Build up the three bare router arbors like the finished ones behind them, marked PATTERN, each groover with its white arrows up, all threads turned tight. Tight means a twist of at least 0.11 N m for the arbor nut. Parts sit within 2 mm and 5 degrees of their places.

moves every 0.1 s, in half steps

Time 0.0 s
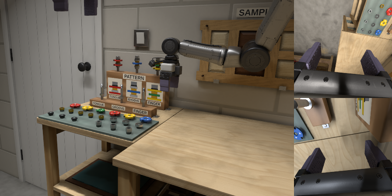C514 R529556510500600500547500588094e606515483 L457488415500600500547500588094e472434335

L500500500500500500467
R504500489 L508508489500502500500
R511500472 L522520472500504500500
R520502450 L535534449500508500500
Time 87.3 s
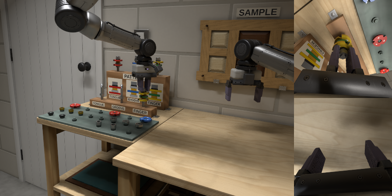C514 R592556467500600500600500493094e630524396 L501558508500600500409500458019e439483463

hold
hold
hold
hold
hold
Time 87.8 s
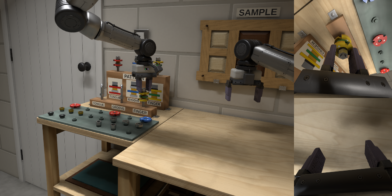C514 R592556467500600500600500493094e630524396 L501558508500600500409500459032e439483463

L500500500500454500500
L500500500500406500500
L500502498500390500500
L500500500500390500500
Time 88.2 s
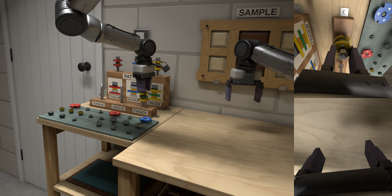C514 R592556467500600500600500493094e630524396 L501558508500600500452500412032e440486460

L500500500500388500500
L500498500500394500507
L498484496500420500500
L493468486500448502500
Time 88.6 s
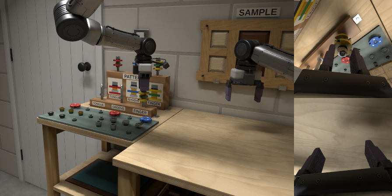C514 R592556467500600500600500493094e630524396 L501557508501600500514500401037e441491455

L486468461500460502500
L483480433500464500500
L484504413500464500500
L488524408500464500500
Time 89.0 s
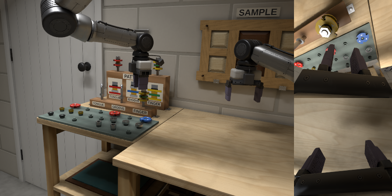C514 R592556467500600500600500493094e630524396 L497553495500600500542500409039e434488446

L496538410500464500500
L498544414500464500500
L502550416500464498500
L504556418500464500500
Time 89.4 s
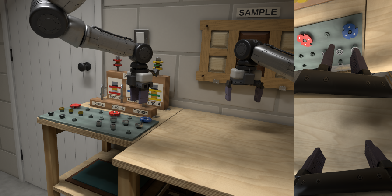C514 R592556467500600500600500493094e630524396 L497563473500600500568500427039e432489434

L507556426500464500500
L505554436500464500500
L500546454498462500500
L501534470500466500500
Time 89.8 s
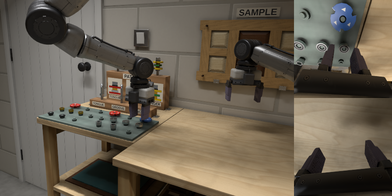C514 R592556467500600500600500493094e630524396 L498574461500600500586500448039e434493423

L499518486500480500500
hold
L500500500500498500500
hold
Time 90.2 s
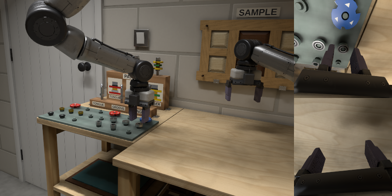C514 R592556467500600500600500493094e630524396 L498576460500600500589500454039e435494421

hold
L500516502
L500532500500502500494
L500526500
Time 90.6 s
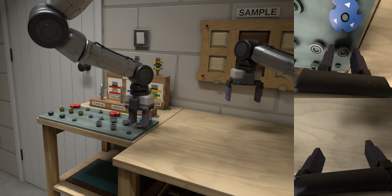C514 R592556467500600500600500493094e630524396 L498580460500600500588500453039e436496420

L500512500500500500500
hold
hold
L500500500500500500486
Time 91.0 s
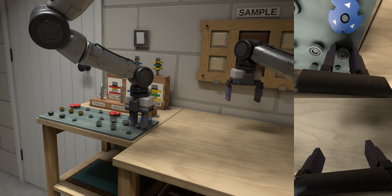C514 R592556467500600500600500493094e630524396 L498581460500600500588500453029e437497420

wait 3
L500500500500500500492
hold
hold
L498484500e490490508
L498464504
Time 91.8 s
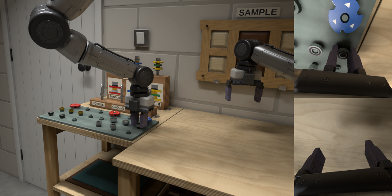C514 R592556467500600500600500493094e630524396 L498581460500600500588500453025e436496421

L495442516
L491428526
L484424545
L479428559
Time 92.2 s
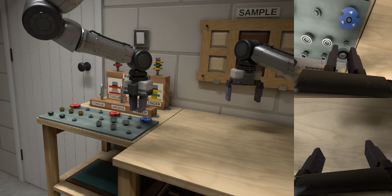C514 R592556467500600500600500493094e630524396 L496565465500600500588500453025e431489425

L473436571
L472448579
L470458585
L468466588
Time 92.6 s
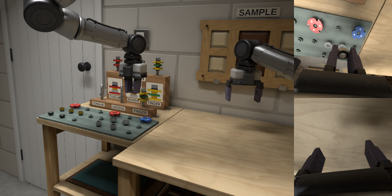C514 R592556467500600500600500493094e630524396 L489553482500600500588500453025e428484434

L468474592
L466480594
L468486594
L466490592
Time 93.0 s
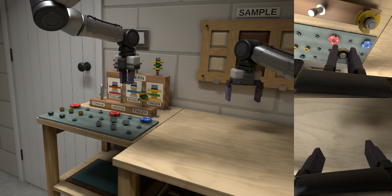C514 R592556467500600500600500493094e630524396 L482549502500600500588500453025e430483443

L468494586
L473496577
L481500559
L486500541
